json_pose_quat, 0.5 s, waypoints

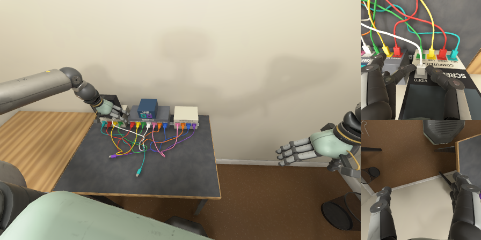R 424 -329 276, 0 0 -100, 0 100 0, 126, tips 0 -75 145, 23 74 147, 0 74 147, -23 74 147. L 550 530 127, 27 -1 -96, -16 99 -6, 22, tips 0 20 144, 23 -78 145, 0 -20 146, -23 -78 145. Base. Camera 131 21 701, 64 17 -75, 25 -97 0
{"right": {"position": [0.424, -0.329, 0.276], "rotation": [0.001, 0.000, -1.000, 0.001], "gripper": 0.126, "thumb": [0.000, -0.075, 0.145], "index": [0.023, 0.074, 0.147], "middle": [0.000, 0.074, 0.147], "ring": [-0.023, 0.074, 0.147]}, "left": {"position": [0.550, 0.530, 0.127], "rotation": [0.133, -0.082, 0.988, -0.018], "gripper": 0.022, "thumb": [0.000, 0.020, 0.144], "index": [0.023, -0.078, 0.145], "middle": [0.000, -0.020, 0.146], "ring": [-0.023, -0.078, 0.145]}, "base": [0.000, 0.000, 0.000]}

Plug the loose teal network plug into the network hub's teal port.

{"left": {"position": [0.536, 0.519, 0.143], "rotation": [0.131, -0.046, 0.990, -0.023], "gripper": 0.025, "thumb": [0.000, 0.022, 0.145], "index": [0.023, -0.098, 0.132], "middle": [0.000, -0.020, 0.147], "ring": [-0.023, -0.100, 0.132]}}
